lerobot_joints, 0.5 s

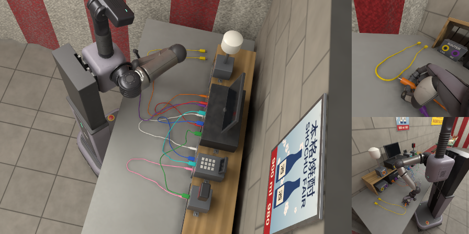R joints 91 -2 39 120 24 81 8, 354 72 1, 22 43 -87, 89 -46 0, 2, tips 15 28 90, 16 47 91, 5 38 54, -8 34 49. Torso joints 786. Base. Camera -329 -879 1816, 30 30 -91, 81 -59 7
{"j1.pos": 90.8, "j2.pos": -2.0, "j3.pos": 38.6, "j4.pos": 120.4, "j5.pos": 24.3, "j6.pos": 81.4, "j7.pos": 7.7, "grip.pos": 2, "thumb_x.pos": 14.8, "thumb_y.pos": 28.0, "thumb_z.pos": 89.6, "index_x.pos": 16.1, "index_y.pos": 46.8, "index_z.pos": 91.2, "middle_x.pos": 5.4, "middle_y.pos": 37.8, "middle_z.pos": 53.6, "ring_x.pos": -8.4, "ring_y.pos": 34.2, "ring_z.pos": 48.9, "t1.pos": 786.0, "forward.pos": 0.0, "left.pos": 0.0, "turn_left.pos": 0.0}

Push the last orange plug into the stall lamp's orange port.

{"j1.pos": 98.0, "j2.pos": 6.1, "j3.pos": 53.1, "j4.pos": 126.9, "j5.pos": 49.8, "j6.pos": 96.0, "j7.pos": 13.5, "grip.pos": 0, "thumb_x.pos": 16.8, "thumb_y.pos": 41.4, "thumb_z.pos": 83.3, "index_x.pos": 18.3, "index_y.pos": 33.8, "index_z.pos": 83.6, "middle_x.pos": 5.4, "middle_y.pos": 37.9, "middle_z.pos": 51.5, "ring_x.pos": -8.4, "ring_y.pos": 35.7, "ring_z.pos": 46.4, "t1.pos": 786.1, "forward.pos": 0.1, "left.pos": -0.1, "turn_left.pos": 0.0}
